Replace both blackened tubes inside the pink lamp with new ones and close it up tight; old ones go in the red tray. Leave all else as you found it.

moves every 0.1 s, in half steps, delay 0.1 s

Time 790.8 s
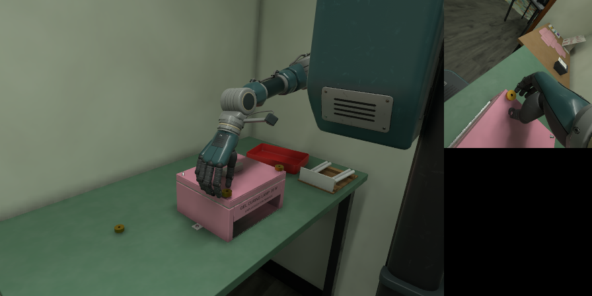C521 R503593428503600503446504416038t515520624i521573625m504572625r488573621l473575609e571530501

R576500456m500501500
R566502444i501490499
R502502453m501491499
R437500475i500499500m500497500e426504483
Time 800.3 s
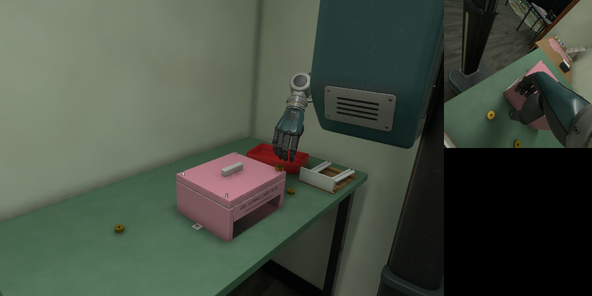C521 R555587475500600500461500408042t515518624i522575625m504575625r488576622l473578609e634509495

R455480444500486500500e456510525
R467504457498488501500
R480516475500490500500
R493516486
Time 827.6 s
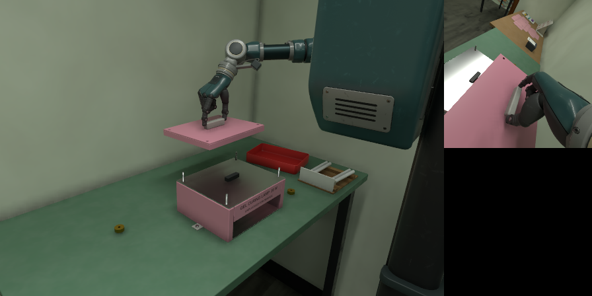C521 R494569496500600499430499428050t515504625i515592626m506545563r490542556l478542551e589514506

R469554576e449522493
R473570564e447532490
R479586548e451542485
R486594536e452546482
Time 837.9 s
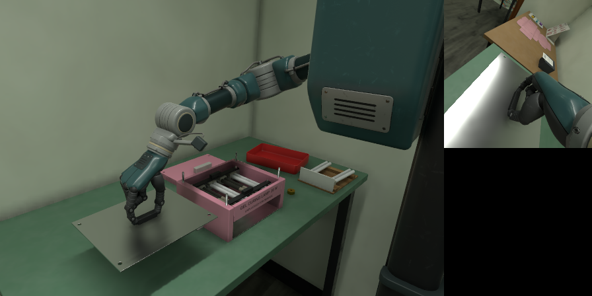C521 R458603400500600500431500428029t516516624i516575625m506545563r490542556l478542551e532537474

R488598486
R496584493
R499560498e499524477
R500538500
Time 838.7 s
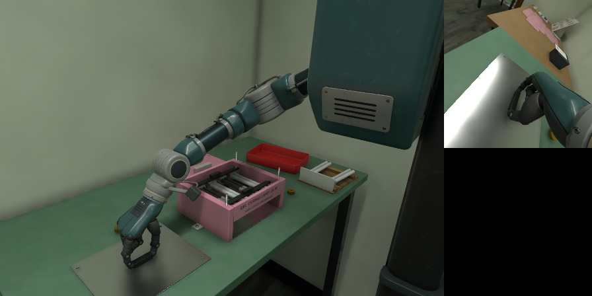C521 R456625399500600500431499428029t515516624i515575625m506545563r490543556l478542551e532548465

Rt501519496i501481496r500501500
Rt500507499i500494499
R502498499t500499500i500501500r500499500
R502496499t500499500i501501500r500499500
Rt501498500i501501500
R501496497t500498500i500502500
R501490497t500495500i500505500m500500502r500500501l500499501
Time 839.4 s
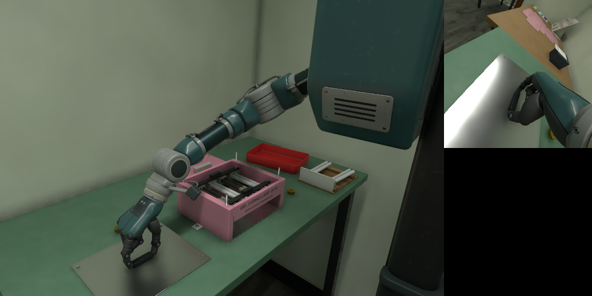C521 R456624399500600500431499428033t516514624i516578625m506545563r490542556l478542551e532548465

R501484497t500494500i500508500m500499506r500499504
R500480500i500506500m500500506l501498505
R502478499t500498500m500500506r500499507l500499504
R502478499m500500505l501499506
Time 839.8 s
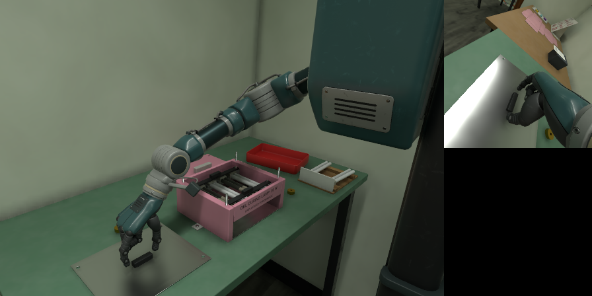C521 R456621399499600500431499428042t515508624i516585625m506544569r490541560l478540554e532546467

R504476499m500499504r500500504
R516460509l501499503
R531446520m500500502r500500502
R550442534m500500501l500500501
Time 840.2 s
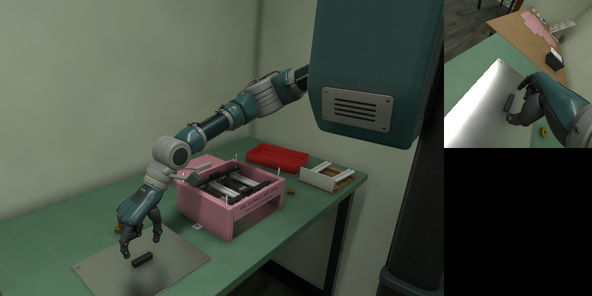C521 R458613400499600500431499428041t515508624i516585625m506543573r490540565l479539559e534542472

R563444547l500500501e544464569
R573452555
R576458555
R577462557
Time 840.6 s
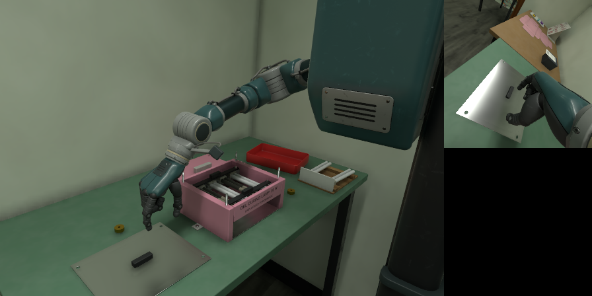C521 R470603409499600500431499428042t515508624i516585625m506543574r490540566l479539560e543537484

R577466557501500497500
R577468557
R578472556e585462547
R580476557e591460542
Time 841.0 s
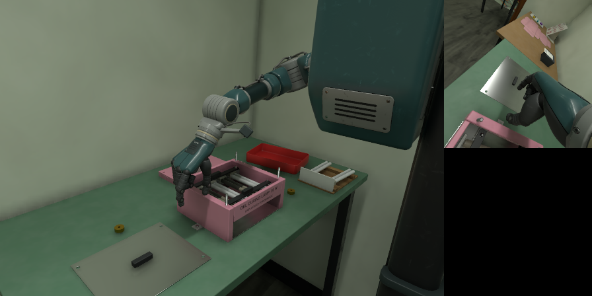C521 R489594424499600500430499428042t515508624i516585625m506543574r490540566l479539560e565529499

R578478558e596464535
R579484560e600464527
R581488559
R578498556
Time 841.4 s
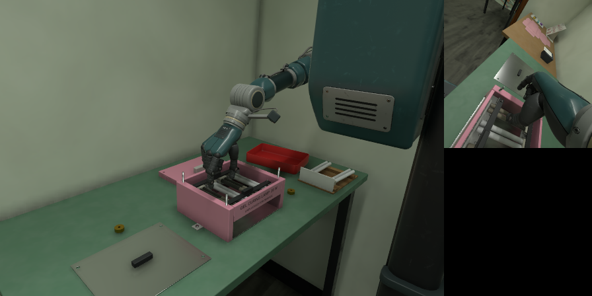C521 R506590437499600500430500428042t515508624i516585625m506543574r490540566l479539560e587521505

R572506553
R552520537
R529528522
R510520508502500499500
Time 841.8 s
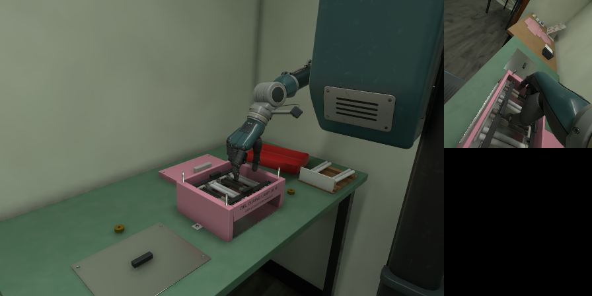C521 R520593448499600500431500428042t515508624i516585625m506543574r490540566l479539560e602519505

R503508501
hold
hold
R501522494t500503500i500497500
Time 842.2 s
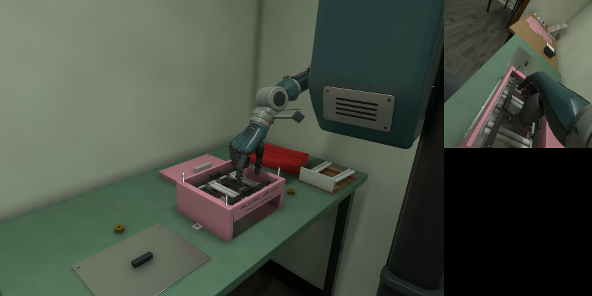C521 R521595449500600501431500428042t515508624i516585625m506543574r490540566l479539560e602519505

R501544494499500498500
R501548494t500510500i500489500m500500498r500500498l500500499
R501536497t499503500i499498500m499500500r499500500l501500500
R501520497t500508499i500491499m500500499r500500499l500500499
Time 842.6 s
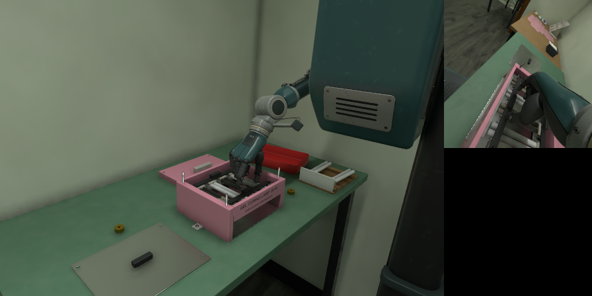C521 R521603448501600500431500428032t515514624i516578625m506543573r490540565l479539559e600523504

Rt500498500i500504500m500500501r500500501l500500501
hold
hold
hold
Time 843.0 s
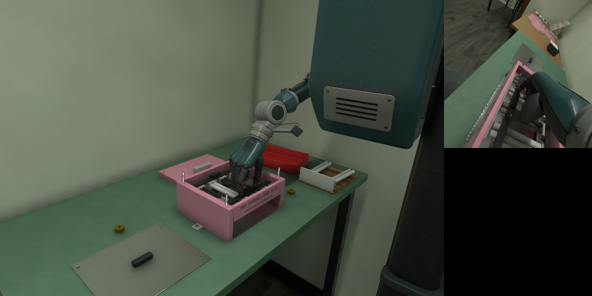C521 R521605448501600500431500428033t515514624i515581625m506543574r490540566l479539560e600524504

Rt500505500i500495500
hold
Rt500505500i500495500
Rt500504500i500495500
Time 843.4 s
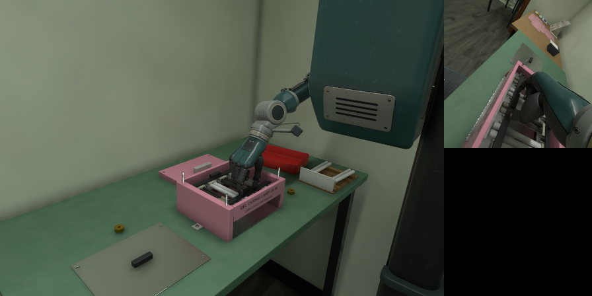C521 R521604448501600500431500428027t515518624i515576625m506543574r490540566l479539560e600524504

Rt500504500i500495500
Rt500504500i500495500
Rt500504500i499500500
Rt500502499i500497499
Rt500508498i501491498m500500498r500500498l500500498
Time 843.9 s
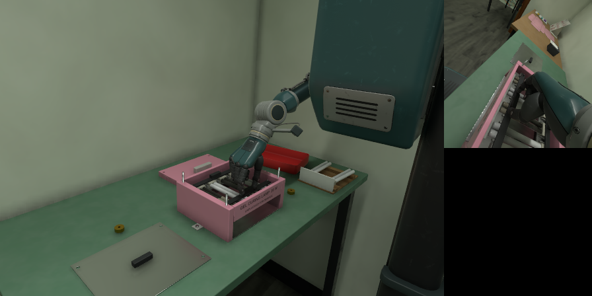C521 R521604448501600500431500428023t515521625i515574626m506543574r490540566l479539560e600524504

Rt501513497i502484497m500500497r500500497l501500497
R499494496t501515497i502484497m500500497
R499482496m500500497r500500497l501501497
R501464497t501515497m500500497r500500497
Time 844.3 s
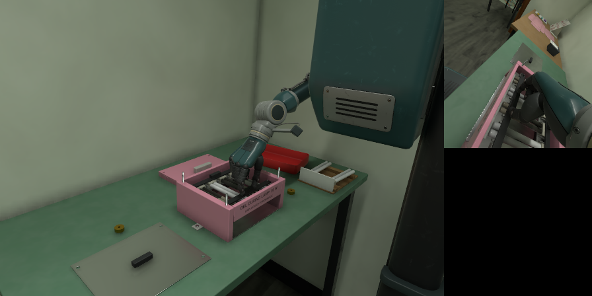C521 R521604448501600500431500428021t515522624i516571625m506543571r490540563l479539557e601523504

R501448497m500500497l500500498
R504436499m500500497r500500497l500500498e519462507
R514430503
R533436509m500500497r500501497l500501498
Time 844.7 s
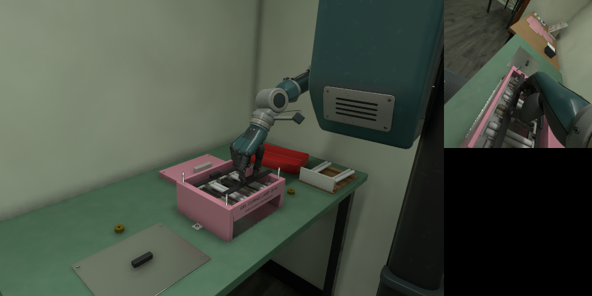C521 R522592449500600500431500428021t515522624i516572625m506544567r490540560l479540554e605516505

R558452521
R579474531m500500497r499501498l500501498
R589498536
R592520537
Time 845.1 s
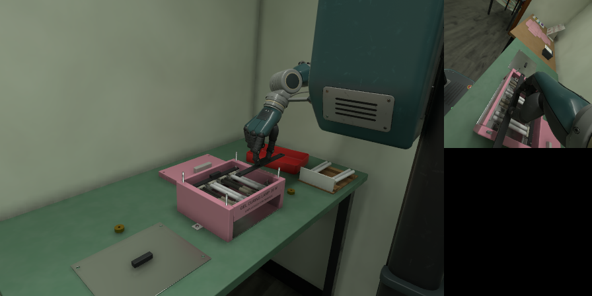C521 R535583454500600500431500428021t515522624i516572625m506544564r490541557l479541552e626510499

R591536538500500500500m500501499r500501499l500501499
R587548536
R580560533
R571570530
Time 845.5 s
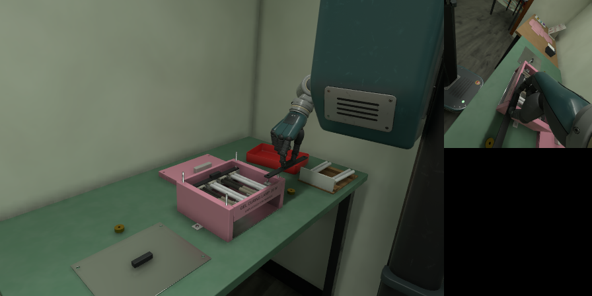C521 R553590462500600500430500428021t515522624i516572625m506544563r490542556l478542551e639507491

R561582526
R546590518
R526594509
R511582502502500499500
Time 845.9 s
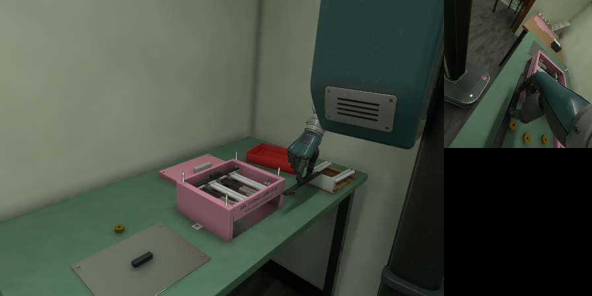C521 R567610468500600499431500428021t515522624i516571625m506545563r490542556l478542551e640509491

R503560501
R499540498
R501528497e481512511
R499518496
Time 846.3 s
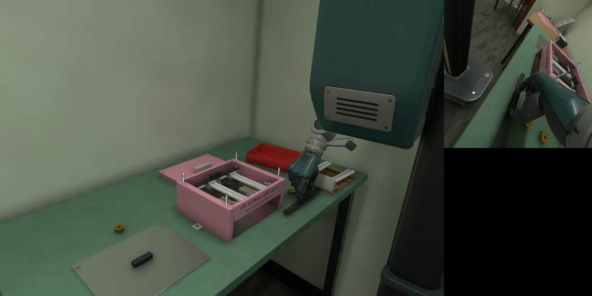C521 R568623469500600500430500428021t515522624i516571625m506545563r490542556l478542551e634514494

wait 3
R501502497t501508499i501493499
R501500497t500499500i500499500
Ri500501500
R501498497t500498500i500501500
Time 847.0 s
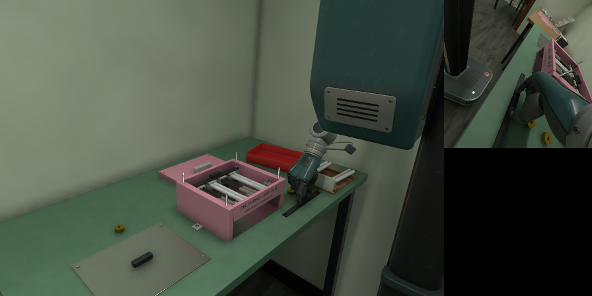C521 R567624469500600500430500428023t515520624i516572625m506545563r490542556l478542551e634514494

Rt500498500i500502500
R501496497t500497500i500503500
R499490496t500493500i500508500m500499504r500500503l501498502
R498484497m500498507r500499504l500499503
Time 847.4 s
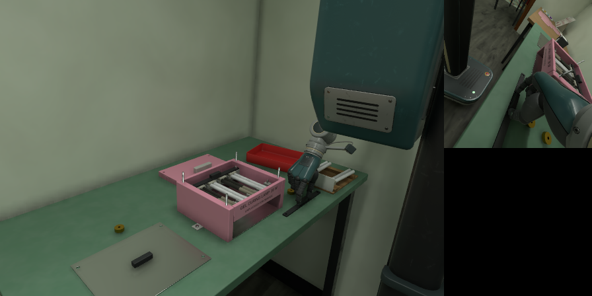C521 R568624469500600500431500428027t515518624i516575625m506545563r490542556l478542551e634513494

R498480497m500498507r500497505l501498506
R501478497m500500506r500499506l500499504
R501476497m500501505
R499470496r500501503l500500502
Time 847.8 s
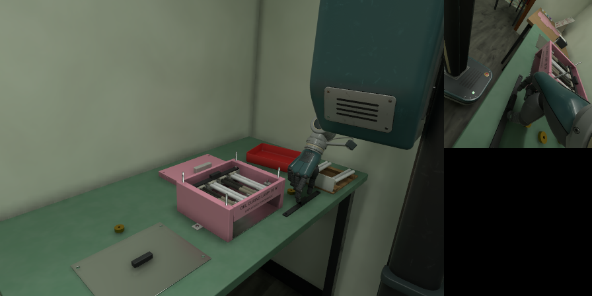C521 R568620469500600500430500428035t515512624i516581625m506543571r490540563l478540557e637511493

R495450496r500500502
R489426495l500500502
R479410497i499500500
R464406497
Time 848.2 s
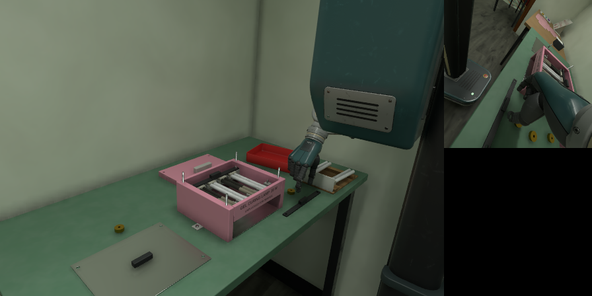C521 R566607469500600500430500428035t515512624i516581625m506543574r490540566l478539559e643506488

R446412498l501500501
R431422498
R418436500
R409450501
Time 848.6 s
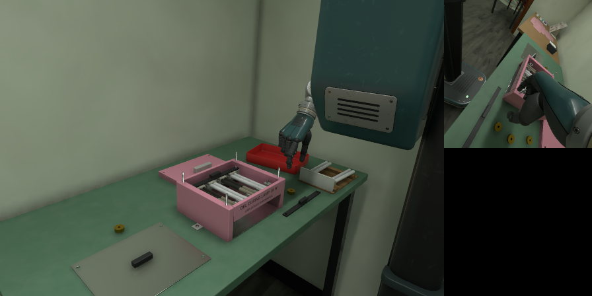C521 R554589469501600500430501428035t515512624i515581625m506543574r490540566l479539560e640506491

R401464499e424510549
R398476499
R396488500
R396498500
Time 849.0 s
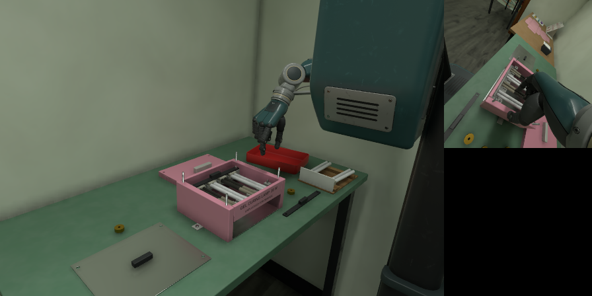C521 R532582469501600500430501428035t515512624i515581625m506543574r490540566l479539560e620509502

R396508500501500502500
R400518498
R404532497e404522512
R412542499e408524504
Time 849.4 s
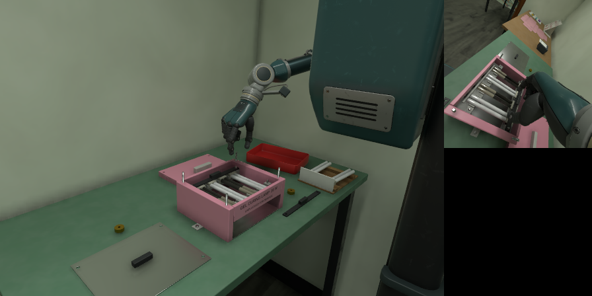C521 R510584470501600500431501428035t515512624i515581625m506543574r490540566l479539560e597514506

R437548499e434524499
R463544499
R487528499
hold
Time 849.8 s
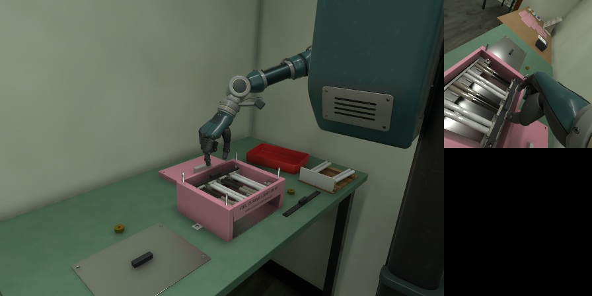C521 R497594470501600500431500428035t515512624i515581625m506543574r490540566l479539560e587518506

hold
hold
R499520498501500502500
R499540498
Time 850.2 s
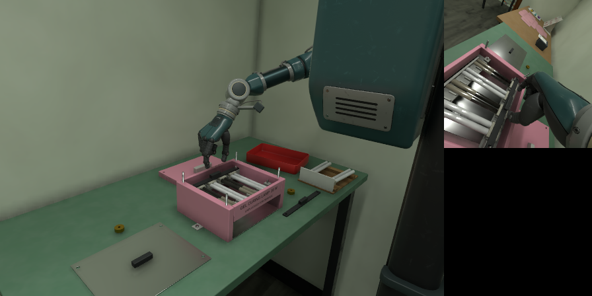C521 R498595471500600500430500428035t515512624i515581625m506543574r490540566l479539560e587518506

R502542496
R499532496
R499518496
R501506497
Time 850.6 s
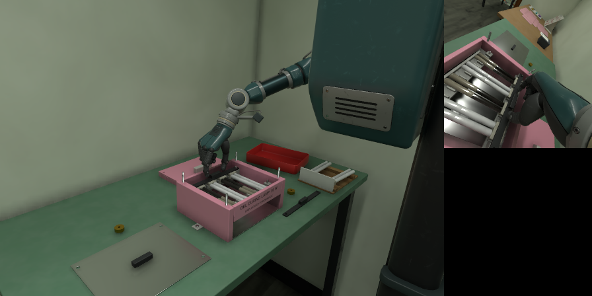C521 R497603470500600500430500428035t515512624i515581625m506543574r490540566l479539560e585523505

hold
hold
Rt500505500i500495500
hold
Rt500505500i501495500
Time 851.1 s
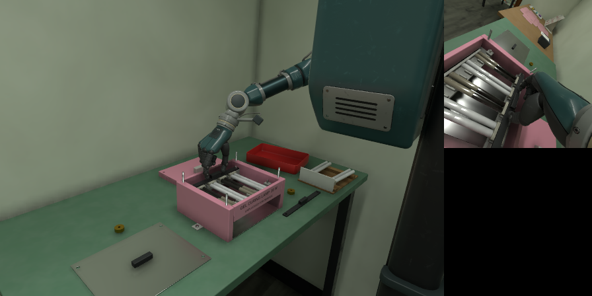C521 R497604471500600500430500428032t515514624i515579625m506543574r490540566l479539560e585523505

Rt500504500i501495500
Rt500504500i500495500
Ri500495500
Rt500504500i500495500
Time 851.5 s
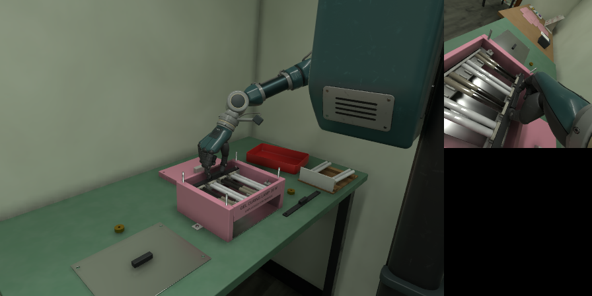C521 R497604471500600500430500428025t515519624i515574625m506543574r490540566l479539560e585523505

Rt499500500i500499500
Rt500506499i500494499m500500499r500500499l500500499
Rt501512498i501488497m500500497r500500497l500500497
Rt502516497i502484496
Rt501515497m500500497r500500497l501500497
R501492497t501516497i502484497m500500497r500500497l501501498
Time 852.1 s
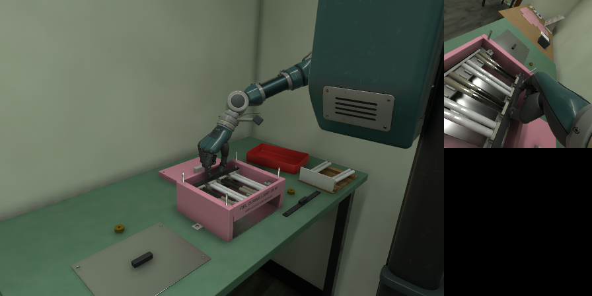C521 R497604471500600500430500428021t515521624i515571625m506544571r490540563l479540557e585523505

R501482497m500500497l501501498
R501466497i502484496m500500497r500500497l500500498
R501448497m500500497l500500498e507470507
R495438496m500500497r500501497l500500498
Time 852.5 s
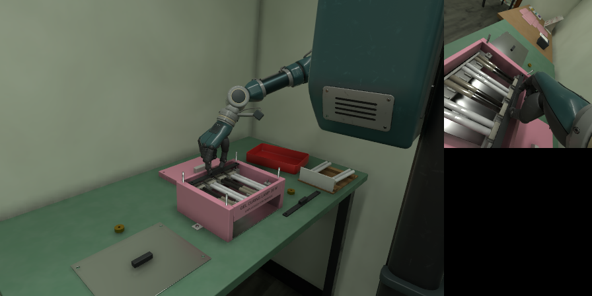C521 R498597471499600500430500428021t515521624i515571625m506544567r490540559l479540554e587519505

R488436493
R473448489m500501497l500501498
R451466485r499501498
R429492480
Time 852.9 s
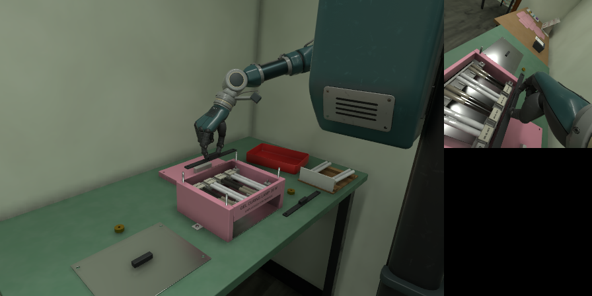C521 R492586469499600500430500428021t515521624i516570625m506544563r490541557l479541552e582515506

R415518478e415512485
R413536474r500502499l500501499
R416544475
R419552477
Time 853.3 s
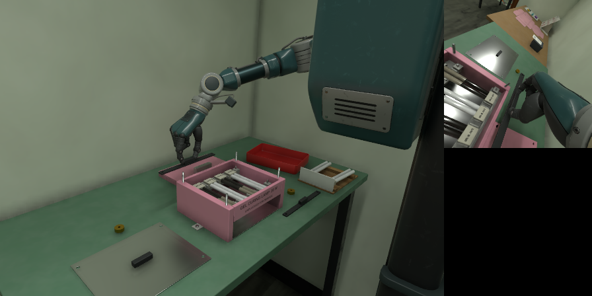C521 R475591465500600500431500428021t515521624i516571625m506545563r490542556l478542551e568518503

R423560479
R426564480
R431568479
R439574481e435550435
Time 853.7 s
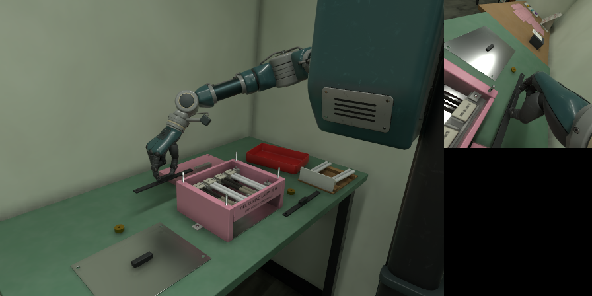C521 R456606461500600500430500428021t515521624i516570625m506545563r490543556l478542551e547531490

R448576484e440548432
R464568490
R482550495
R496534498
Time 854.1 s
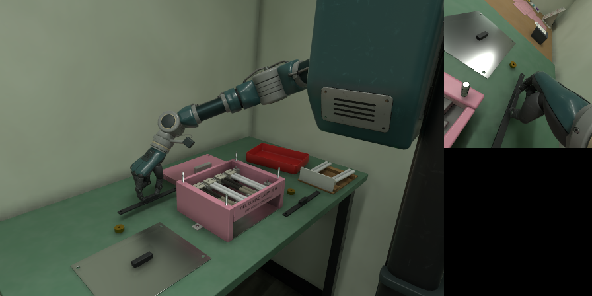C521 R448621459500600500430500428021t515521624i516570625m506545563r490543556l478542551e537540478

R501524497
R501516497
R501508497503500501500
R502502496
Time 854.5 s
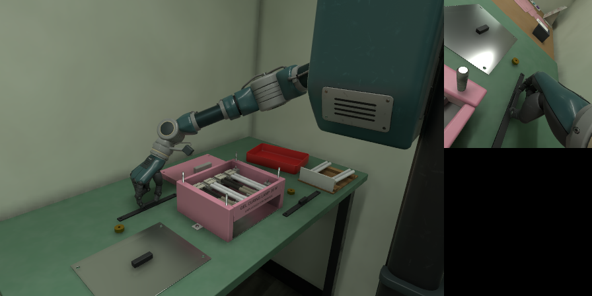C521 R448624459500600500430500428021t515521624i516570625m506545563r490543556l478542551e537542475

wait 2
Rt501508499i500492499
R502500499t500501500i500500501
Rt500499500i500501500
R501498497t500498500i501501500
R502498496t500498500i500501499
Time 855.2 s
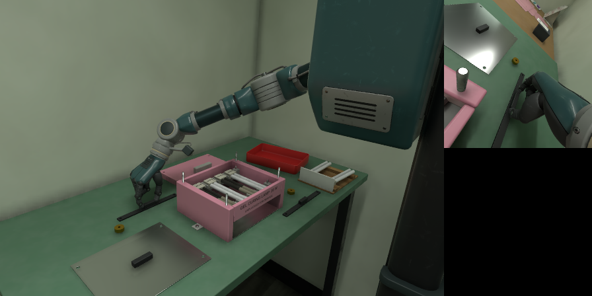C521 R448624459500600501430500428024t515519625i515573626m506545563r490543556l478542551e537542476

R502496496t500497500i500502500
R502490496t500493500i500508500m500499504r500498504l500498503
R502484499m500499507l500499503
R502480499t500496500m500498507r500498507l501498506
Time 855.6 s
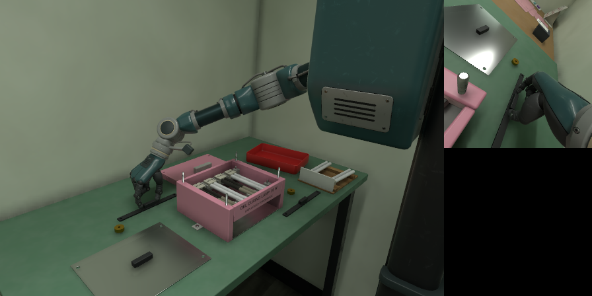C521 R448623459500600501431500428031t515515625i515578626m506544565r490542558l478541552e537541476

R501478497m500500506l500499504
R501476497m500500504r500500503l500500503
R502470496m500501503r500500502l500500502
R508450497501500502500r500500502e512470528
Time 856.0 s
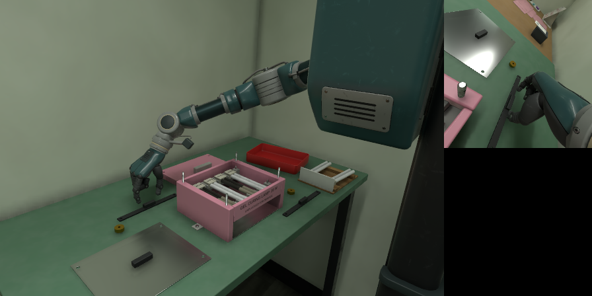C521 R448617459500600501430500428035t515512625i516581626m506543573r490541563l478540557e538538480

R516428499r500500502e522450543
R533414502502500503500m500500501r500500502l501500501
R553414500505500504500
R573424501508500504500
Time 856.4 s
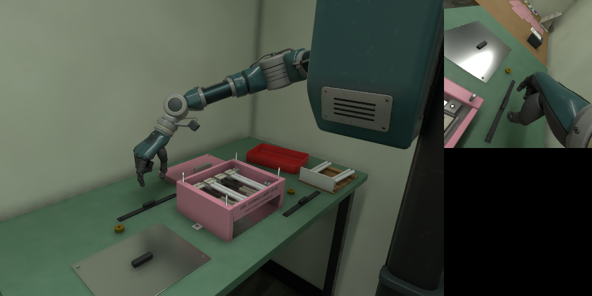C521 R455600460497600504430501428035t515512625i516581626m506544574r490541566l479540559e547526492

R586438502506500506500l500499501
R596454503506498506500e586452548
R600466502506498506500e587456540
R603478503506500506500
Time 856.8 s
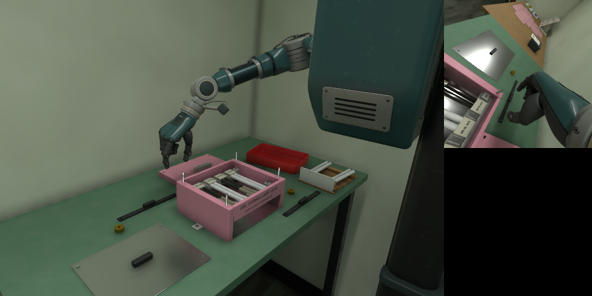C521 R475589461492599509431501428035t515512625i516581626m506544574r490540566l479539560e566514503

R606490503508500504500
R606500503508500504500
R606512503508500504500
R603526503508498504500
